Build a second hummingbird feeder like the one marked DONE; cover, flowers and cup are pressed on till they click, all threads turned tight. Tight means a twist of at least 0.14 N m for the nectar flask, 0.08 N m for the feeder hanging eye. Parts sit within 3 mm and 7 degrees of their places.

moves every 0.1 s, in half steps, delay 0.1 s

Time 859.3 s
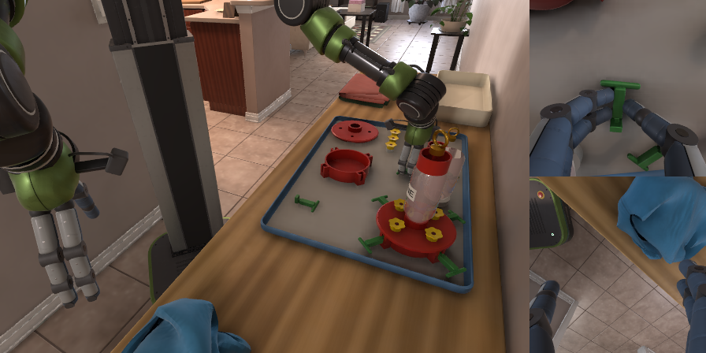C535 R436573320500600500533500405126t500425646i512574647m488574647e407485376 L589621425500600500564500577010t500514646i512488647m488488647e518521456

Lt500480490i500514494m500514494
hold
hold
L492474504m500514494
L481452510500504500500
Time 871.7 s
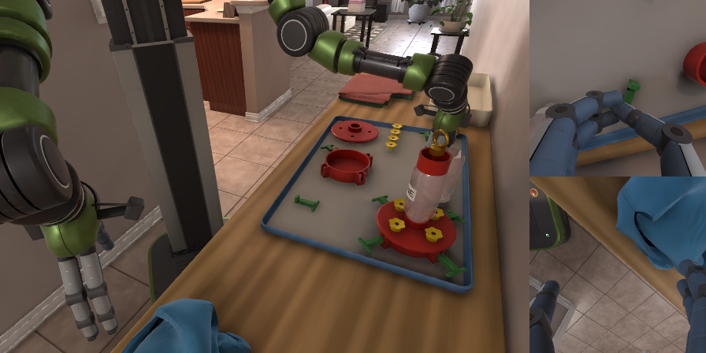C535 R436590320500600500533500405126t500425646i512574647m488574647e407502376 L603612423501600500574500567000t500502640i512496643m488497643e519538459

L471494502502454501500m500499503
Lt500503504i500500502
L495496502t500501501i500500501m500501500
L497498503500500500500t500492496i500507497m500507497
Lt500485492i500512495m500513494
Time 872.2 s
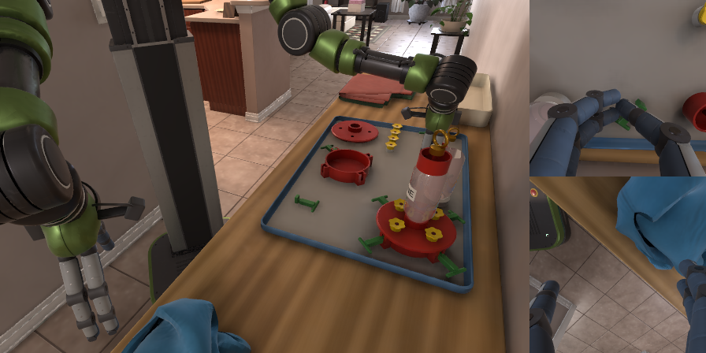C535 R437590320500600500533500405126t500425646i512574647m488574647e407502376 L598611423500600501549499587000t500506645i512494646m488495647e520537457

L497498501t500484491i500513493m500513493
L499496502500504500500t500488494i500509496m500510495
L508492501500516500500t500498498i500501498m500501498
L518490503500532500500t500512501i500488501m500488501
L532486501500552500500t500519502i500482501m500482501
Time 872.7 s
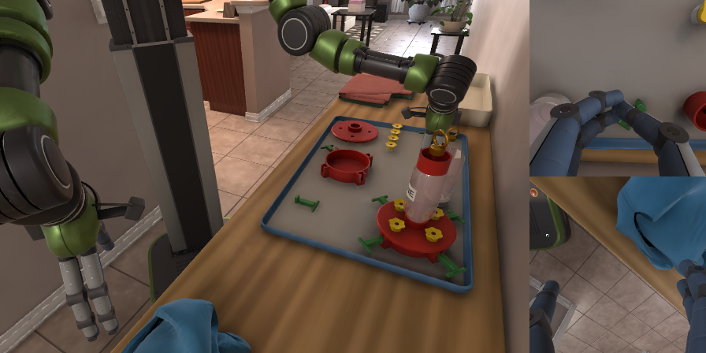C535 R437590320500600500533500405126t500425646i512574647m488574647e407502376 L598611423500600501551499586000t500503643i512497645m488497645e520537457

L540484502498568499500i500484502m500483502
L544484502498576499500
L542492503498572499500m500496501
L531508503498552499500m500499500
L516520502498532499500
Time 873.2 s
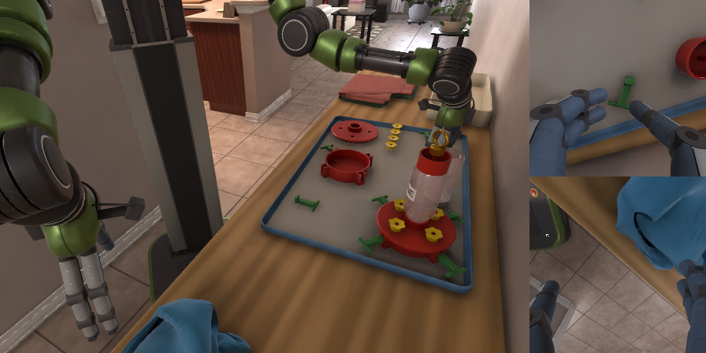C535 R437590320500600500533500405126t500425646i512574647m488574647e407502376 L606609423500600500583500555025t500521645i512480647m488480647e520538460

L506518502
L499510502
hold
hold
L497518501
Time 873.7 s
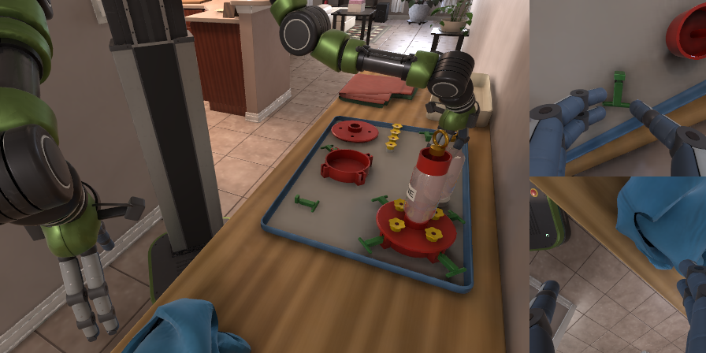C535 R437590320500600500533500405126t500425646i512574647m488574647e407502376 L609612423500600500590500543025t500522645i512480647m488480647e521538461

L497538501
L497550501
L497546501t500497500i500504500m500504500
L497530501t500496500i500505500m500505500
L497516501i500505500m500505500
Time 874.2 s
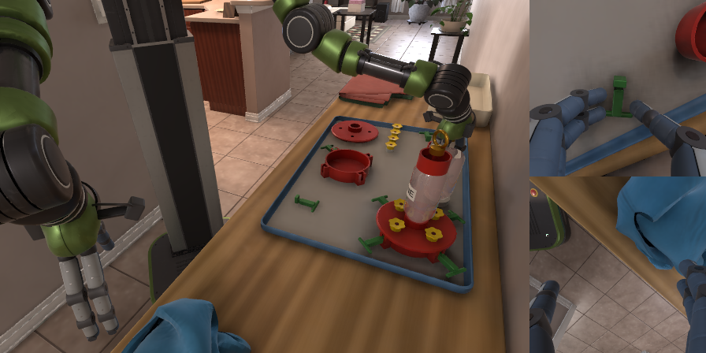C535 R437590320500600500533500405126t500425646i512574647m488574647e407502376 L609619423500600500590500543024t500521645i512480647m488480647e523536459

L497504501501498498500t500496500i500505500m500505500
Lt500496500i500505500m500505500
Lt500496501i500505500m500506500
Lt500496501i500506500m500506500
Lt500495500i500505500m500507499
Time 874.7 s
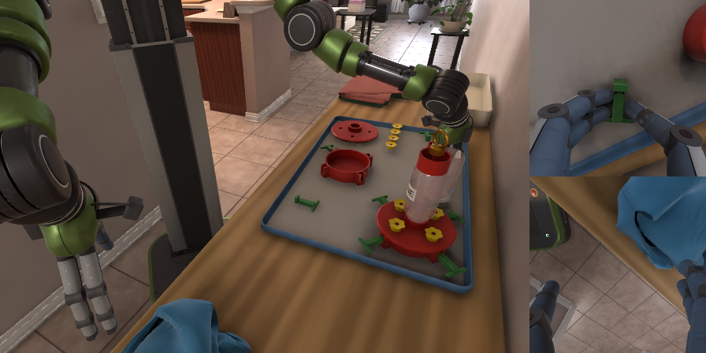C535 R436590320500600500533500405126t500425646i512574647m488574647e407502376 L609621423500600500590500543013t500515645i512487647m488485647e524535459

Lt500500499i500501499m500507499
Lt500501499i500500499m500504499
Lt500491497i500508497m500506498
Lt500483493i500513495m500511495
Lt500478490i500517493m500515493
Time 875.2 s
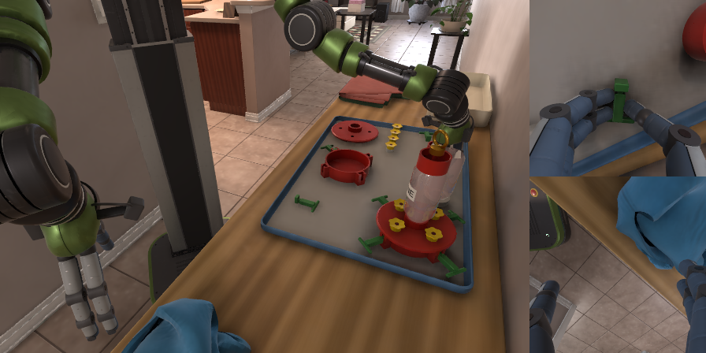C535 R436590320500600500533500405126t500425646i512574647m488574647e407502376 L609621423500600500590500543009t500515645i512488647m488488647e524535459

Lt500480491m500516493
Lt500481491
hold
hold
L493476502
L481454499501500503500
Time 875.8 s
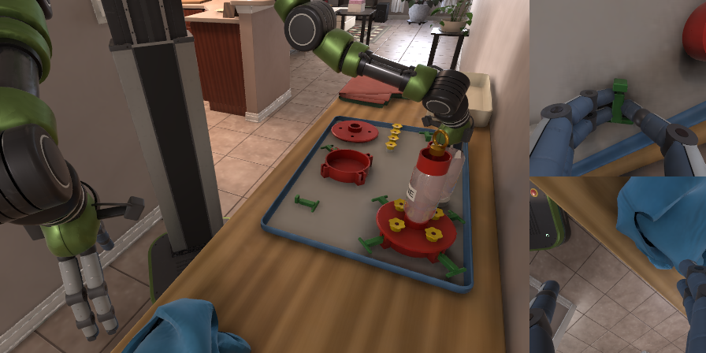C535 R436590320500600500533500405126t500425646i512574647m488574647e407502376 L609621423500600500590500544006t500512645i512489647m488488647e524535459

L440436488501502503500
L395434478501504503500
L357444470501506503500
L340454466501508503500
L334464463500510504500
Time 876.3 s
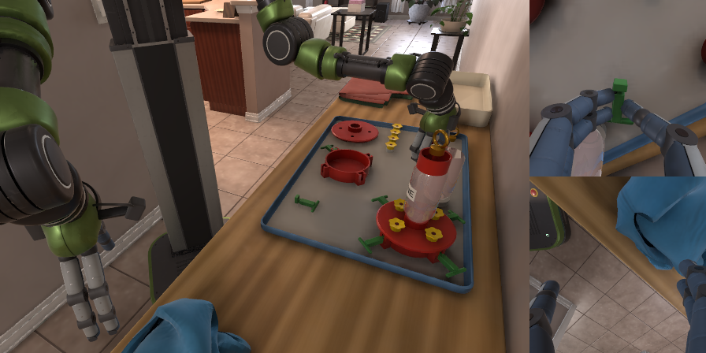C535 R437590320500600500533500405126t500425646i512574647m488574647e407502376 L593610419499600501591500542006t500512645i512489647m488488647e510544463

L336470464500512504500
L344484465500512504500
L359500471500512504500
L399520479
L442532489
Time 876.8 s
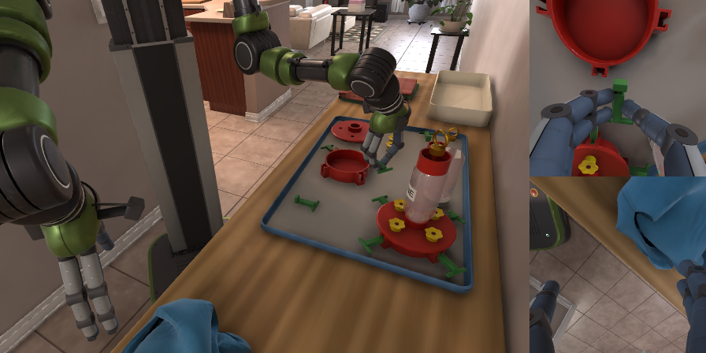C535 R436590320500600500533500405126t500425646i512574647m488574647e407502376 L561606412497600501594502534006t500512645i512489647m488488647e490552471

L478528496
hold
hold
hold
hold
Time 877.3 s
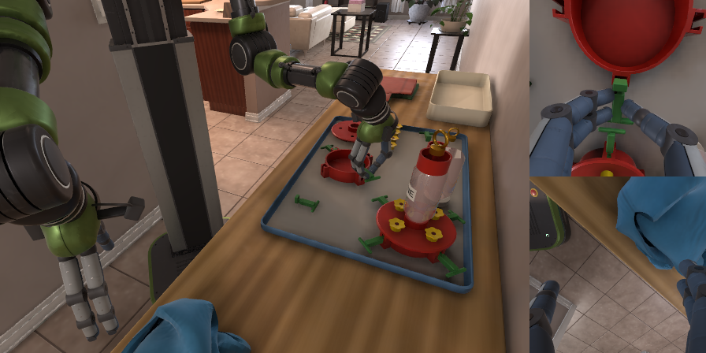C535 R437590320500600500533500405126t500425646i512574647m488574647e407502376 L556610411496600501594503533006t500512645i512489647m488488647e488553472

L497504501
L497512501
L498516499
L500514500
L499510502
hold
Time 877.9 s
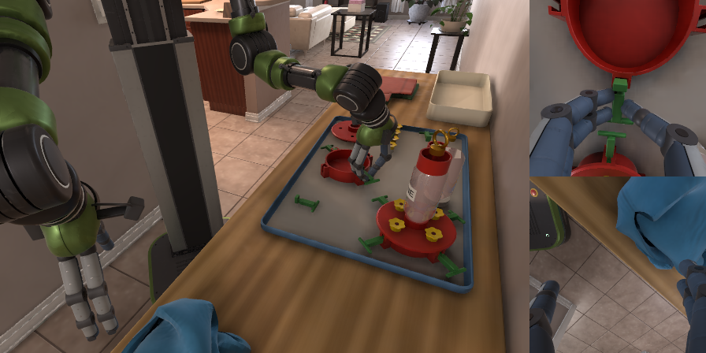C535 R436590320500600500533500405126t500425646i512574647m488574647e407502376 L556613411496600501594503533006t500512645i512489647m488488647e488553472

hold
L499496504
L499490504
L499492504495500496500
L497496503491500495500
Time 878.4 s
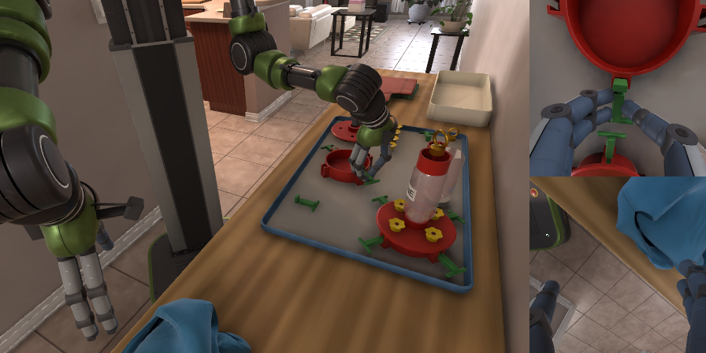C535 R436590320500600500533500405126t500425646i512574647m488574647e407502376 L556613411496600501594503533006t500512645i512489647m488488647e488553472

L497504503491500495500t500482492i500517493m500516493
L497506501
L497506501
hold
hold
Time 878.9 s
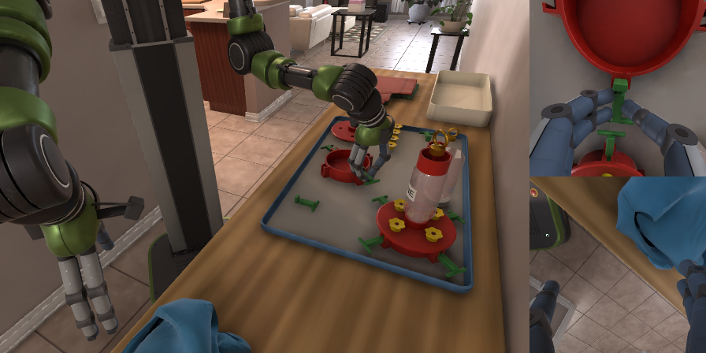C535 R436590320500600500533500405126t500425646i512574647m488574647e407502376 L556613411499600497594502533006t500512645i512489647m488488647e486553474

L499500502
hold
hold
hold
L497504501
L497510501
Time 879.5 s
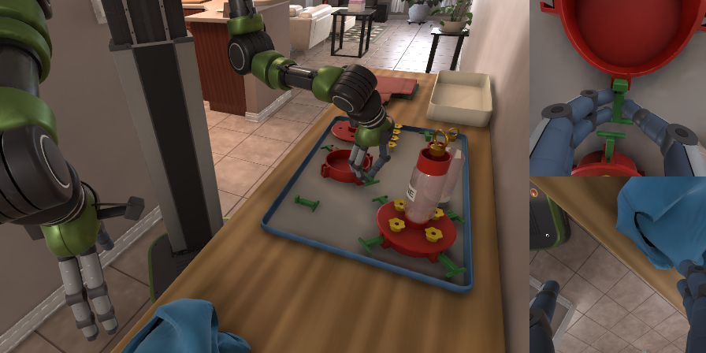C535 R436590320500600500533500405126t500425646i512574647m488574647e407502376 L556614411499600497594502533006t500512645i512489647m488488647e486553474

L497514501
L499516502
L499516502
L499514502t500486494i500513495m500512495
Lt500495498i500505498m500504498
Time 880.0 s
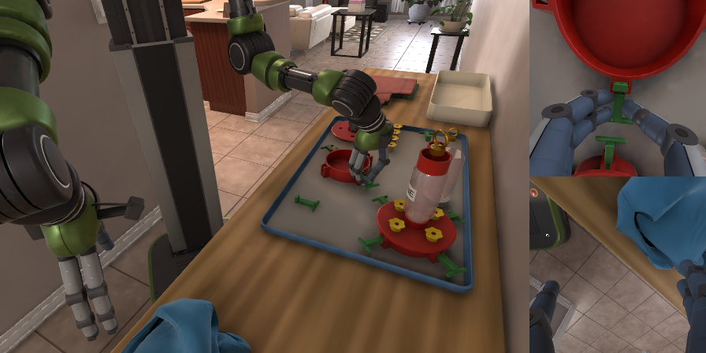C535 R436590320500600500533500405126t500425646i512574647m488574647e407502376 L556616411499600497594502533006t500512645i512489647m488489647e486553474

L497504501t500501500i500499500m500499500
Lt500502500i500498500m500498500
Lt500503500i500497500m500497500
Lt500504500i500496500m500496500
Lt500507500i500492500m500493500
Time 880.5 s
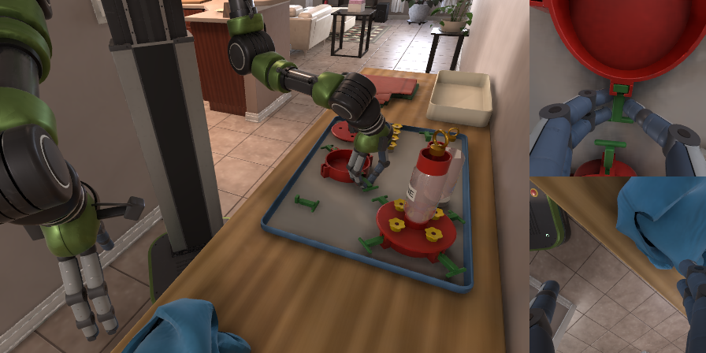C535 R436590320500600500533500405126t500425646i512574647m488574647e407502376 L556618411499600497594502533011t500515645i512487647m488486647e486553474

Lt500505500i500494500m500493500
Li500497500m500494500
R496492505e501492498 L499494502m500496500
R496480505e501480498 L499482502e501482496
R496460505e500468500 L499464502m500499500e501466496
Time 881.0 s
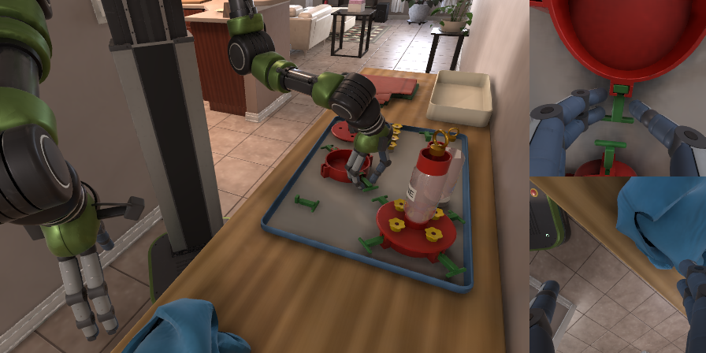C535 R436590320500600500533500405126t500425646i512574647m488574647e407502376 L556618411499600497594502533024t500521645i512480647m488479647e486553474

R495442507e498466506 L497446501m500502500e501452498
R495432509e499450502 L497434501e501444498
R495432509e500442500 L497432501e501442498
R495436509e501434496 L499436502e501442496
R497446507e501434496 L499448502m500501500e503442497
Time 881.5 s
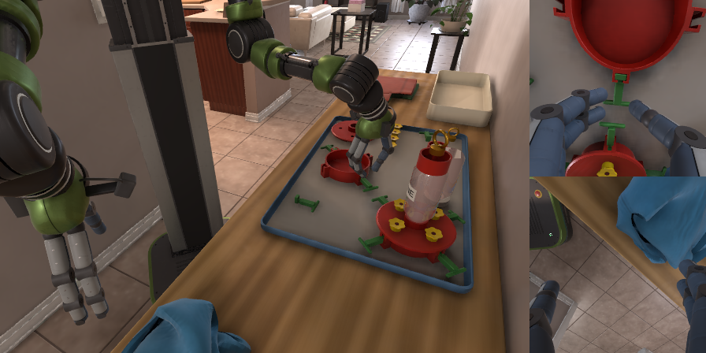C535 R436579320500600500533501405126t500425646i512574647m488574647e407495377 L556607411499600497594502533024t500521645i512481647m488480647e486544474

R497464507e503438493 L499466502e503454497
Re503458493
hold
R496496505
hold
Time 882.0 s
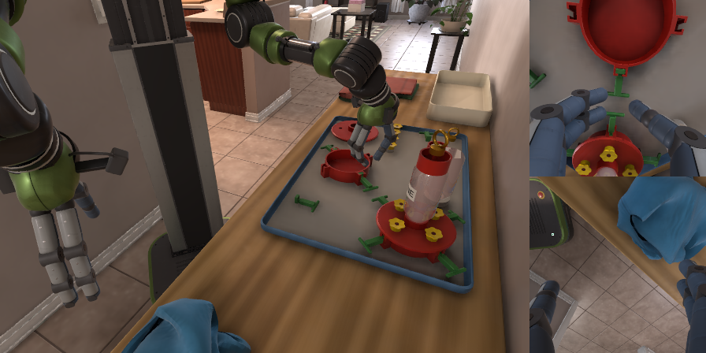C535 R436573320500600500533500405126t500425646i512574647m488574647e407485376 L556601411499600497594502533023t500521645i512481647m488480647e486536474

hold
hold
R500504500494500498500e497516507 L478500496500490500500t500501500i500499500m500499500
R503514493488500493500 L454504487500476500500
R508530484476500489500 L418512474500456500500
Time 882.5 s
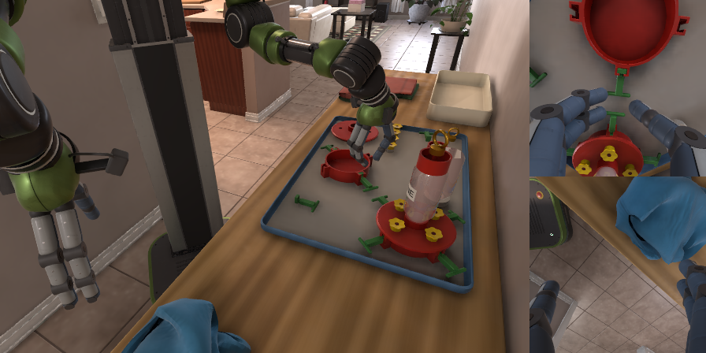C535 R437573320500600499533499405126t500425646i512574647m488574647e407485376 L555601410499600497593502535024t500521645i512480647m488480647e486536474

R510540478468502484500 L388516462502440501500
R509542486462502481500 L369518457503430499500
R502538501463500480500 L361520454504426500500
R493526523465500480500 L367526456504428501500
R485512541467500481500 L380530461504436501500
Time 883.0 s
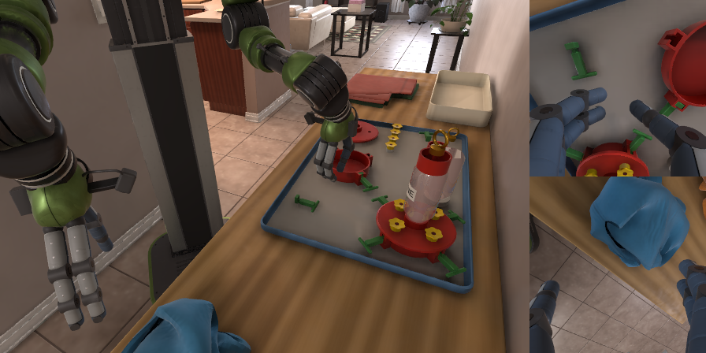C535 R439581316512596476530474408126t500425646i512574647m488574647e402505388 L531605402501600498569501572025t500522645i512480647m488480647e484535470

R476496557468500484500 L416536475501456503500
R471482570468500484500 L450534485501474503500
R465466583470498484500 L480526497
R460454596470498484500
R453448613472498483500 L497504501
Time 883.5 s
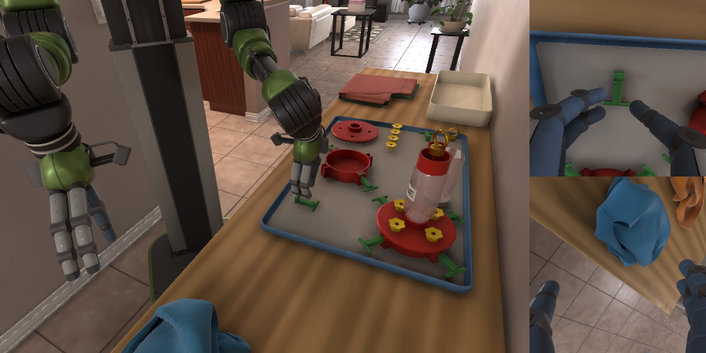C535 R434579329523586455526450417126t500425646i512574647m488574647e389527414 L517612398501600500548500588025t500522645i512480647m488480647e483534462

R448450628476498485500
R445460635483498489500
R450470628488498491500
R459480602
R473488571497500497500
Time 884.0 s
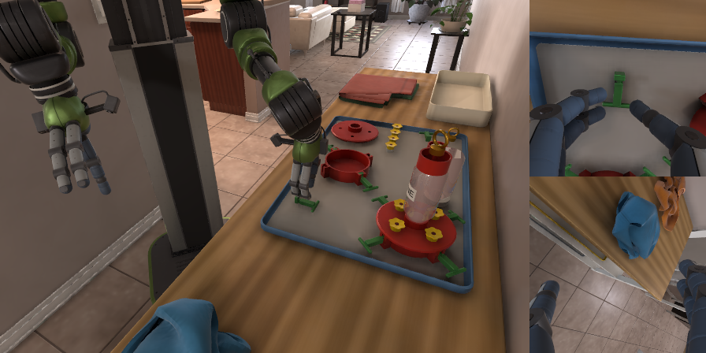C535 R424570354531577444522437426126t500425646i512574647m488574647e374537445 L517612398500600500548500588025t500522645i512480647m488480647e483534462

R486492537
hold
hold
hold
hold
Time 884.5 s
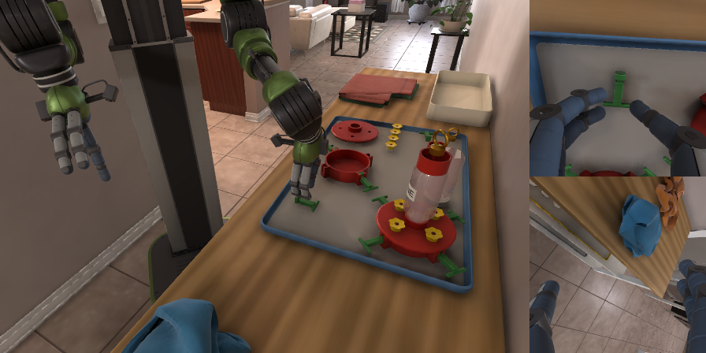C535 R421569361531576443521436426126t500425646i512574647m488574647e369538454 L517612397500600500548500588025t500522645i512480647m488480647e483533462

hold
hold
R499500504
R499498504 L501500503
hold
R499498504
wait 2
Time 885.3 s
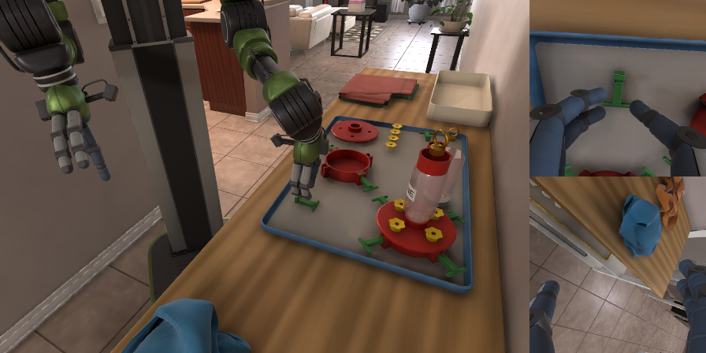C535 R421569361531576443522436426126t500425646i512574647m488574647e369538454 L518612398500600500548500588025t500522645i512480647m488480647e483533462

L499518502
L499538502
L499550502
L499546502t500496500i500505500m500505500
L499532502t500495500i500506500
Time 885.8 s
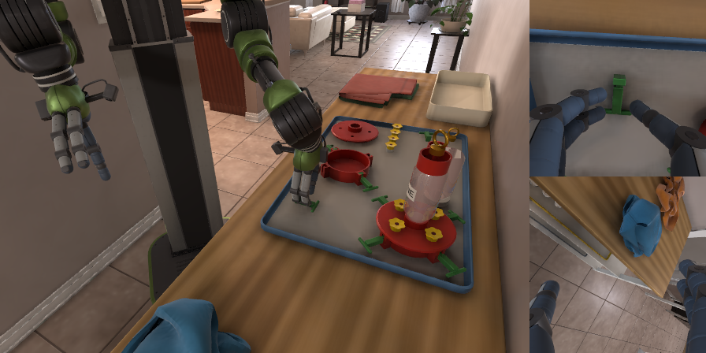C535 R421569361531576443522436426126t500425646i512574647m488574647e369538454 L518618398500600500548500588025t500522645i512480647m488480647e484533460

L499518502m500505500
Lt500495500i500506500m500506500
Lt500495500i500506500m500505500
Lt500495500m500506500
Lt500495500i500507499m500506500
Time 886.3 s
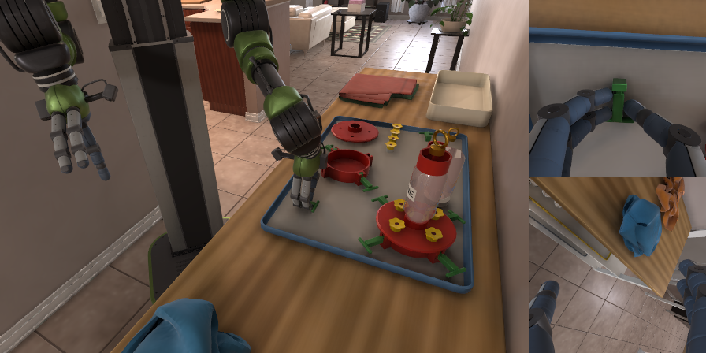C535 R421569361532576443521436426126t500425646i512574647m488574647e369538454 L517621397500600499548501588011t500514645i512486647m488487647e484532458

L500502504501498498500t500501500i500507499m500501500
Lt500493497i500507497m500506497
R499498502 Lt500486493i500511495m500511495
Lt500480490i500515493m500515493
L499498502500500500500
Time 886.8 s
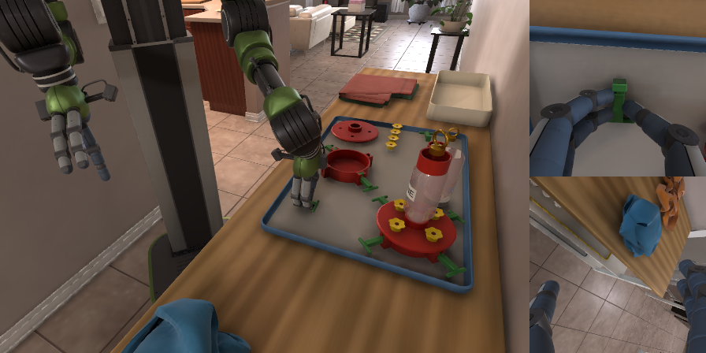C535 R421569361531576443521436426126t500425646i512574647m488574647e369538454 L517621397501600499547500588007t500513645i512488647m488489647e484532458

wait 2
Lm500515493
Lt500489495i500509496m500509496
Lt500498499i500502499m500502499
Lt500501500i500499500m500499500
Lt500502500i500498500m500498500
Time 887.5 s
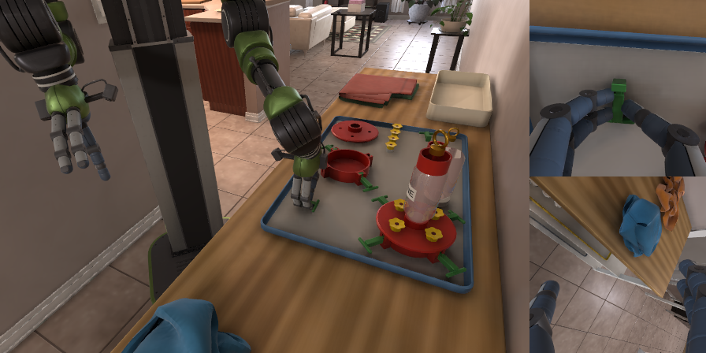C535 R421569361531576443522436426126t500425646i512574647m488574647e369538454 L518621397500600500547500588008t500513645i512488647m488489647e484532458

Lt500503500i500497500m500497500
Lt500506500i500493500m500492500
Lt500507501
Lt500505501
hold
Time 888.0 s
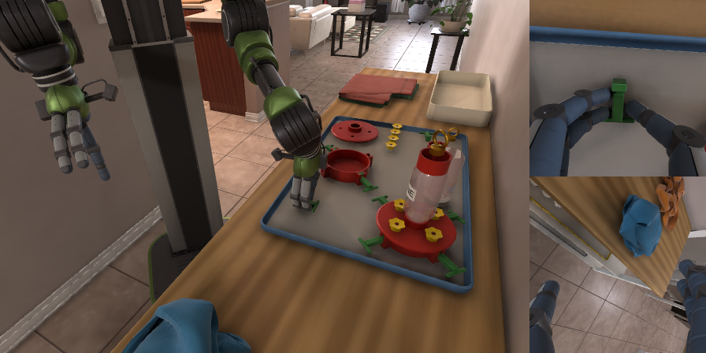C535 R421569361531576443522436426126t500425646i512574647m488574647e369538454 L517621397500600500547500588020t500519645i512482647m488482647e484532458

hold
L499494502
L500486504
L500474504
L500468504
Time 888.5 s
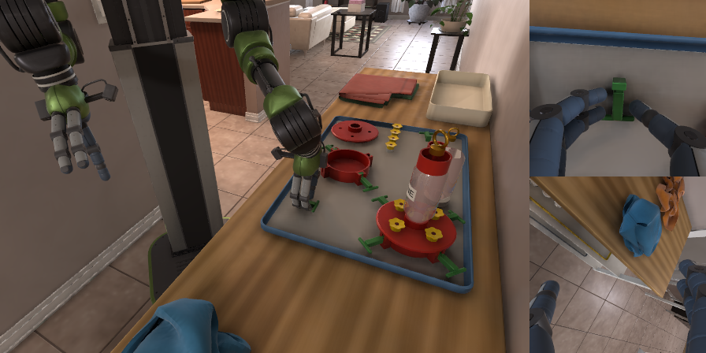C535 R421569361531576443522436426126t500425646i512574647m488574647e369538454 L518620398500600500548500588025t500521646i512480647m488480647e484532459

L499462504
L499462504
L499466504
L499478502
hold
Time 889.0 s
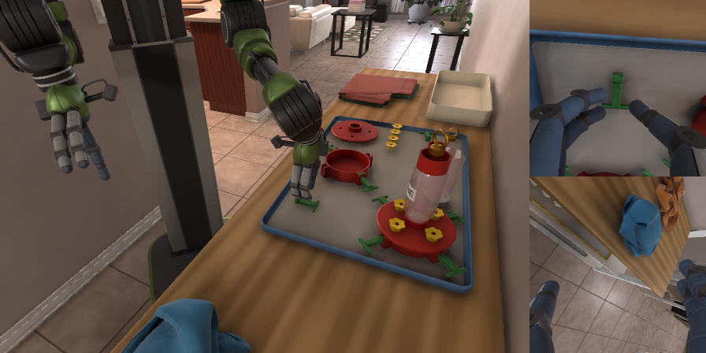C535 R421569361531576443522436426126t500425646i512574647m488574647e369538454 L518613398500600499547500588025t500521646i512480647m488480647e483533462

L499496502
hold
hold
L499520502500498500500
L500540500500496500500
L500550500500494500500
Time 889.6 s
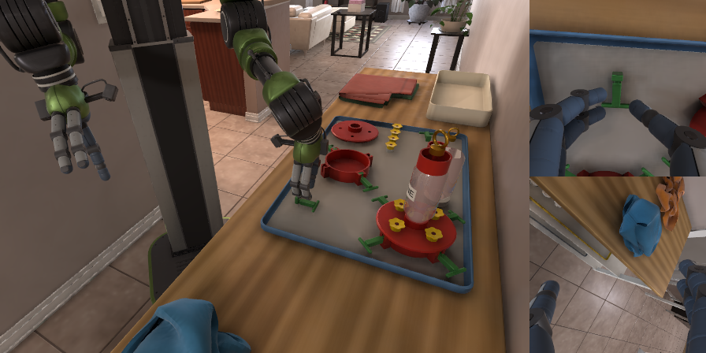C535 R421569361531576443521436426126t500425646i512574647m488574647e369538454 L518613398500600500547500588025t500521646i512480647m488480647e483534462

L500546500500494500500t500495500i500505500m500505500
L499532502i500506500m500506500
L500518500500496500500t500494500
Lt500494500i500506500m500506500
L499502502t500494500i500506500m500506500
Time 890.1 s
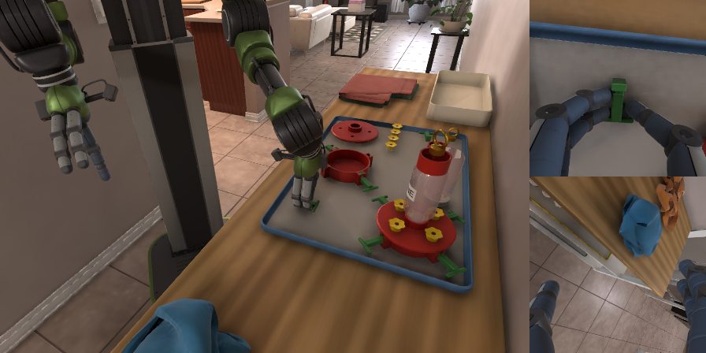C535 R421569361531576443522436426126t500425646i512574647m488574647e369538454 L518621398500600500544500590015t500517646i512485647m488485647e485532458

Li500506500m500506500
Lt500493499i500506499m500506499
Lt500494497i500504498m500504498
Lt500487494i500508496m500508496
Lt500480490i500513494m500513494
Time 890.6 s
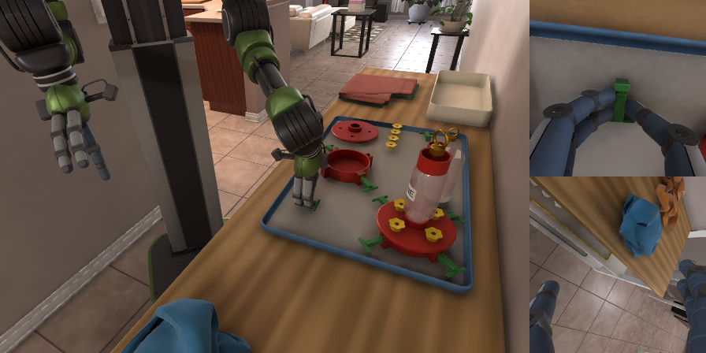C535 R421569361531576443522436426126t500425646i512574647m488574647e369538454 L518621398501600500543499590009t500515646i512490647m488490647e485532457

Lt500479490i500515493m500514493
hold
Lm500514494
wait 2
L499480504500494500500
L500460506498482499500
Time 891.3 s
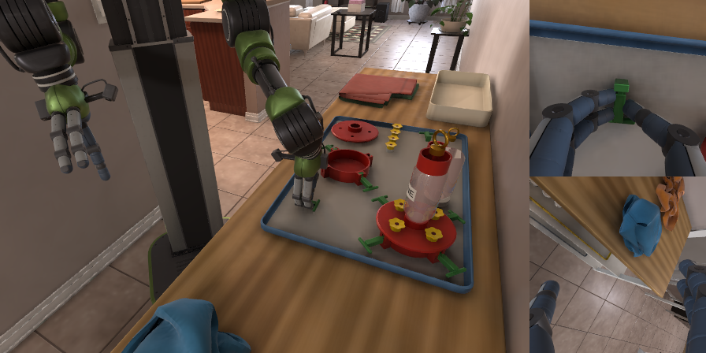C535 R421569361531576443521436426126t500425646i512574647m488574647e369538454 L518621398500600500543500590006t500513645i512490646m488490646e485532457

L501450513491462496500
L503456520481444495500
L503468525471430493500
L503476525466426494500
L503482525469422497500
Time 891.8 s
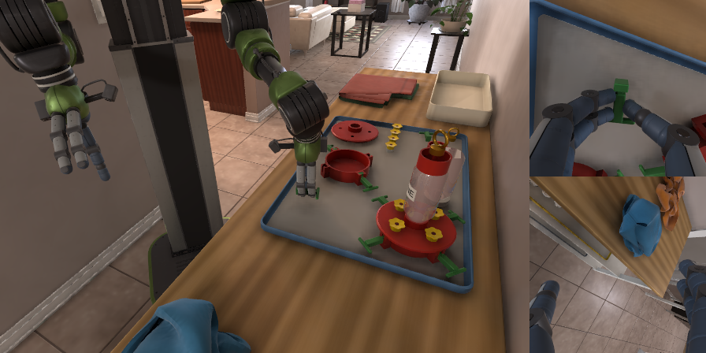C535 R421569361531576443521436426126t500425646i512574647m488574647e369538454 L518613400504600492517508598006t500513645i512490646m488490646e483534465

L504486523473422503500
L506488524478420507500
L506490524481420510500
L506492524486420514500
L507492522489420517500
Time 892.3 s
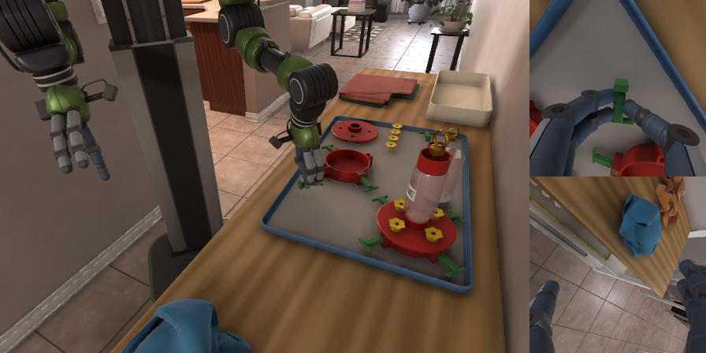C535 R421569361531576443522436426126t500425646i512574647m488574647e369538454 L520610404513597478461526589006t500513645i512490646m488490646e481537477

L506492524495420519500
L507492522499420521500
L507492522504420523500
L507492520509420522500
L507492520515422523500
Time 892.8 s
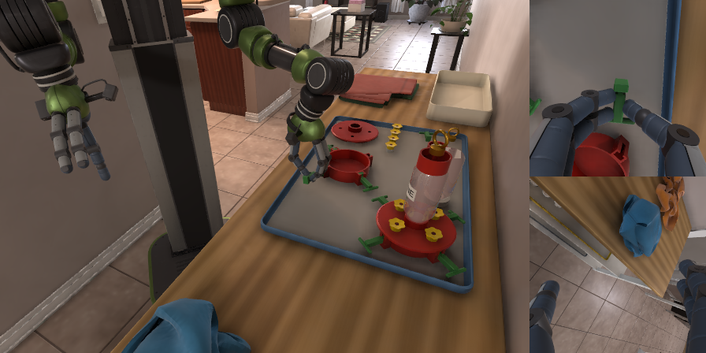C535 R421569361531576443522436426126t500425646i512574647m488574647e369538454 L521609409512598481416520551006t500513645i512490646m488490646e481537480

L508492518519422522500
L508492518520422520500
L507492520519422518500t500481491m500515493
L505492521513420511500
L504492523507418505500
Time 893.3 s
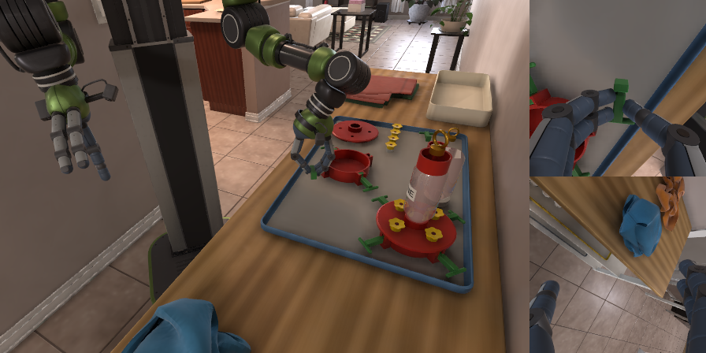C535 R421569361531576443522436426126t500425646i512574647m488574647e369538454 L523608412503600498400502498006t500513645i512490646m488490646e483537479

L504492523502416501500
L506492524501416498500
L506492524501416498500
L504492523501416498500
L504492523499416497500
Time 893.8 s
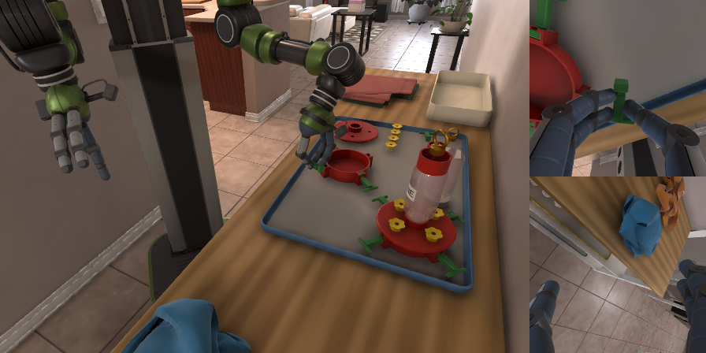C535 R421569361531576443522436426126t500425646i512574647m488574647e369538454 L524606417500600502419501441006t500513645i512490646m488490646e477538486

L507492522499416497500
L506494524499418497500
L506494524499418497500
L504498523499416497500
L505500521501416498500
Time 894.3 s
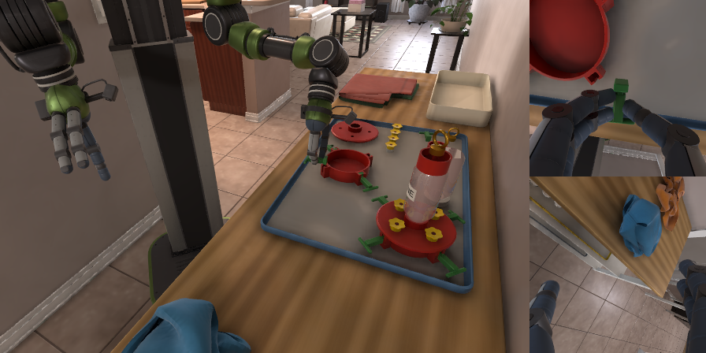C535 R421569361531576443522436426126t500425646i512574647m488574647e369538454 L526605421500600502467502406006t500513645i512490646m488490646e468537494

L505508521501418498500
L506514519499424497500
L503526516499442497500
L503532510499464497500
L500526506t500482492
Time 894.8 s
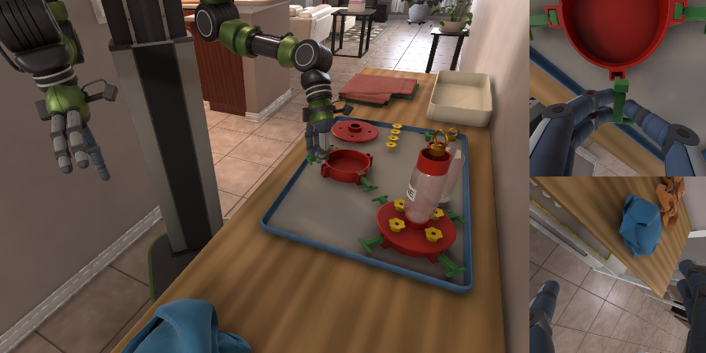C535 R421569361531576443522436426126t500425646i512574647m488574647e369538454 L527607425500600502523502403006t500513645i512490646m488490646e462536501

L500514504501494498500
L499504502
hold
hold
hold
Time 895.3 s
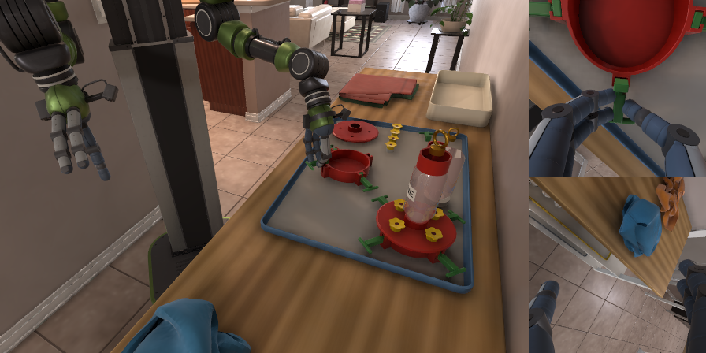C535 R421569361531576443522436426126t500425646i512574647m488574647e369538454 L527611426500600502531502405006t500513645i512490646m488490646e462536501

L497504501500498500500
L497512501
L497516501
L499514502
L499508502
L499504502
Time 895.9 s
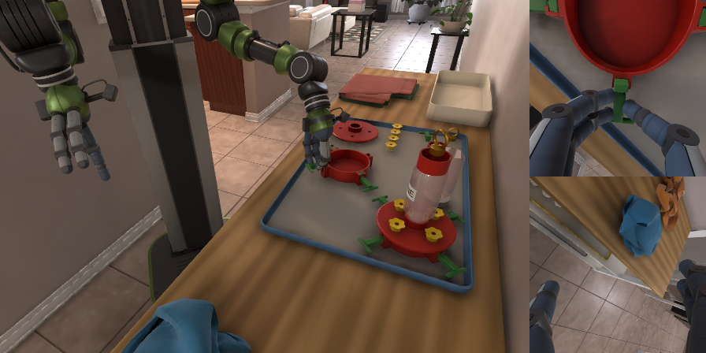C535 R421569361531576443522436426126t500425646i512574647m488574647e369538454 L527613426500600503531502405006t500513645i512490646m488490646e462536501

hold
hold
hold
L499504502
L499510502
L499516502
